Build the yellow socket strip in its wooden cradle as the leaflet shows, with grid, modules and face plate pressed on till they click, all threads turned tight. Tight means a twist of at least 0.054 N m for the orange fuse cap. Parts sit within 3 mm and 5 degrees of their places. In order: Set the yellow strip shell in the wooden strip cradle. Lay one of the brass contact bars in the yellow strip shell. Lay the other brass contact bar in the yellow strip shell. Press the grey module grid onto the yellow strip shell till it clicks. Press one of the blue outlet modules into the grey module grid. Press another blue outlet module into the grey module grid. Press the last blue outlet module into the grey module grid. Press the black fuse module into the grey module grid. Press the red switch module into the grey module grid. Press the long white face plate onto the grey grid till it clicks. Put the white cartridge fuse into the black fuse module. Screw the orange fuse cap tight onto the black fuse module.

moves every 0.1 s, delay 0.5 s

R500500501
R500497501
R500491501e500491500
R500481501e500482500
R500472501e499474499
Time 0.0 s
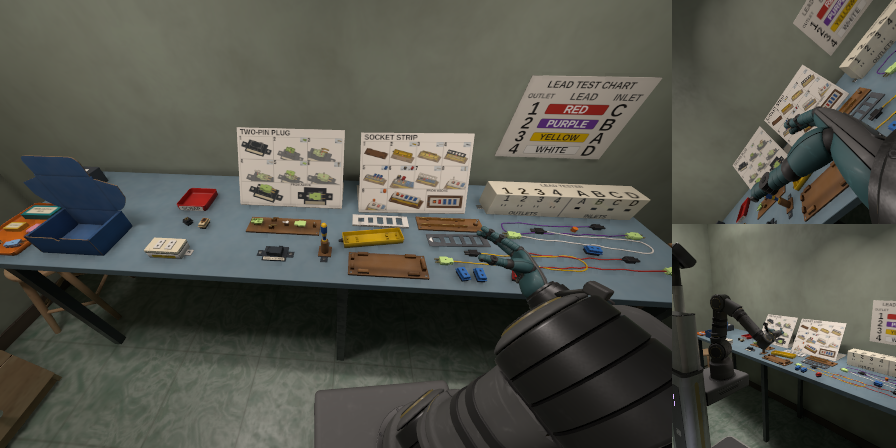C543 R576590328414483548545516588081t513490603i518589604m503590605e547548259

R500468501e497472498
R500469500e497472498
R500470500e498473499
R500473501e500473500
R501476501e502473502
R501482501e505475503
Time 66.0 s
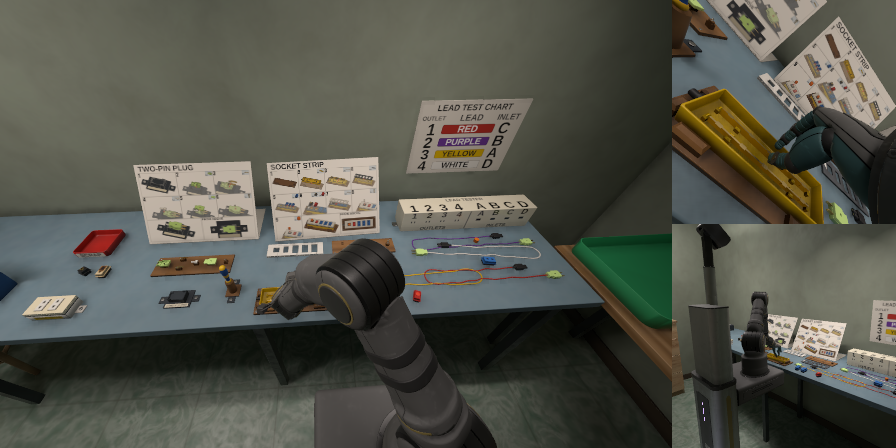C542 R464665357499599517493483598001t513529605i514548606m506536560e505560293

R502500499498501500500t500501500
R502501498495501500500t500504499i501497499m500500499
R502503496491500500500t500501500i500499500m499500500
R501504495488500500500t500503499i501497499m500500499
R501505494487500499500m500500498
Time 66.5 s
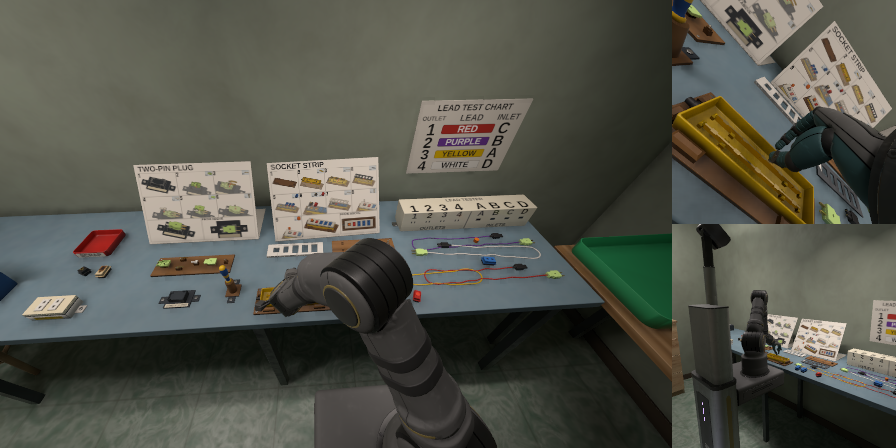C542 R464662357499599517493483598000t513530605i513549605m506536562e506559292

R501505494486500499500t500499500i500500501m500500501
R501505494487500499500
R501505495488500500500
R501506497492500500500
R501506499
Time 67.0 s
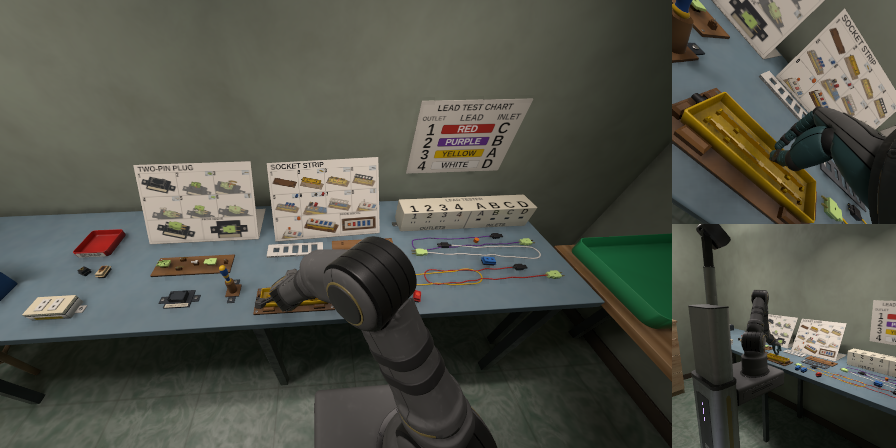C542 R465664355500600505494495600000t513533604i514546605m505536561e507558293

R501506500i500500499
R501505500
hold
hold
hold
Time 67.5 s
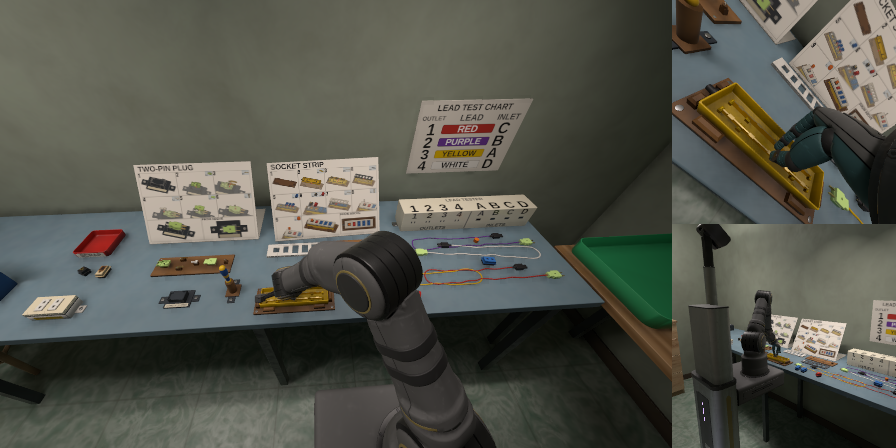C542 R465666353501600491494509599000t513531604i514547606m505536563e509560296

hold
R501501501
R501502501
R500504501
R500504501
hold
R501501502
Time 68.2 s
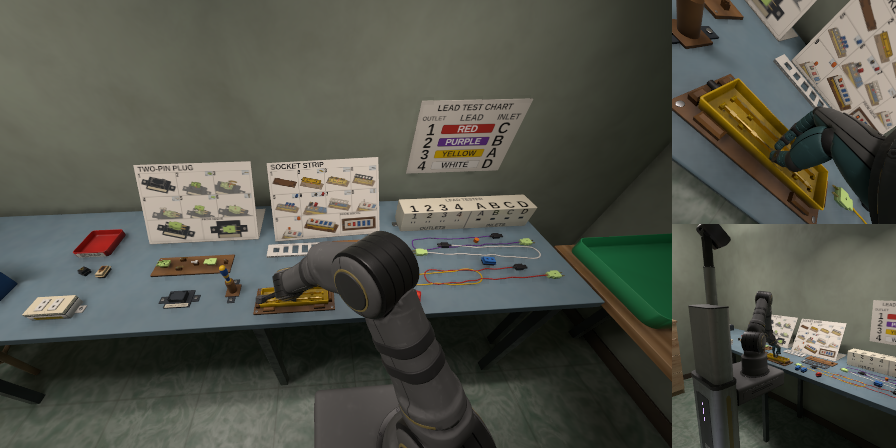C542 R465668353501600490494510599000t513531604i514547605m505536563e509560297

hold
Rt500502499i500498499m500500499
Rt500503499m500500498
R501500500m500500497
Ri500499500
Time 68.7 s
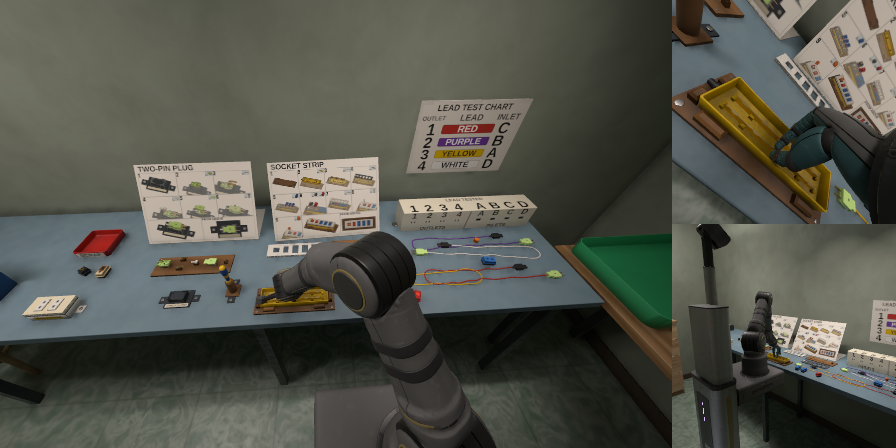C542 R465669353501600490494510599000t513531604i514547605m505536563e508561297

Rm500500498
Rm500500498
Rt500501500
R501499500
R501498500
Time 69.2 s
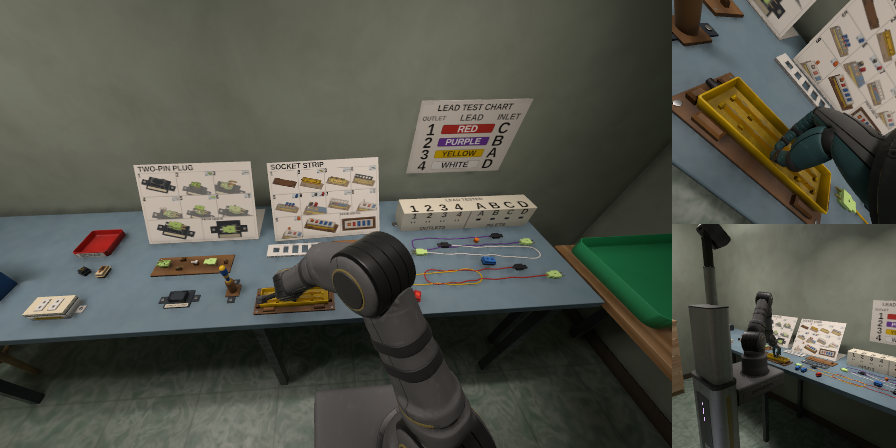C542 R465669354501600490494510599000t513532604i514546605m505537560e508561298

R501497500
R501496500
R501493500t500502500
R501490500
R501486500t500498501i500502501m500500502
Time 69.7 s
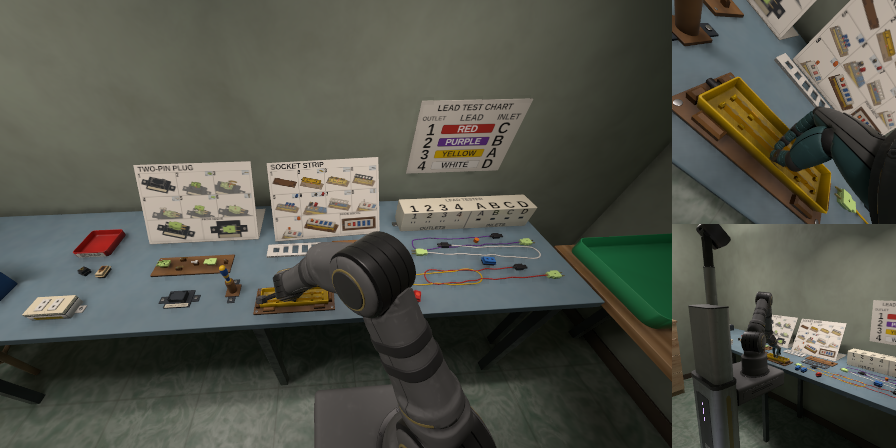C542 R465669353501600490494510599000t513532604i514546605m505537558e508561298

R500483501
R500485501
R501490501m500500502
hold
R501498500m500500502
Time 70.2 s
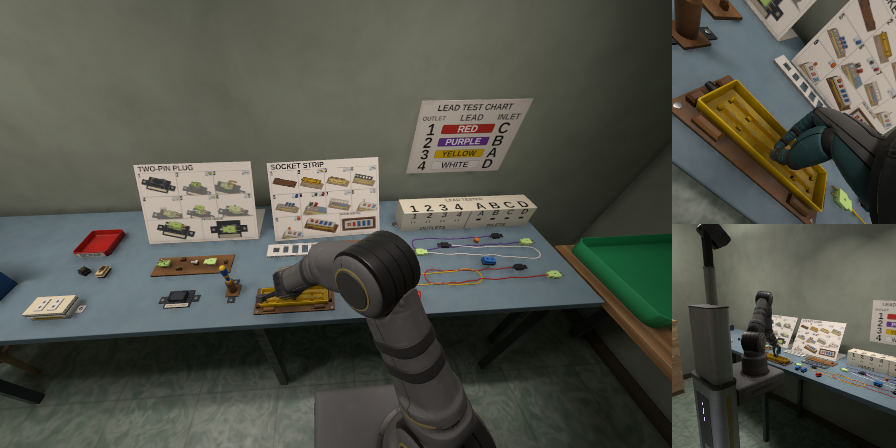C542 R465666353501600490494510599000t513533604i514545605m505537559e510560297

hold
hold
R501504500
R501508500
R501512500
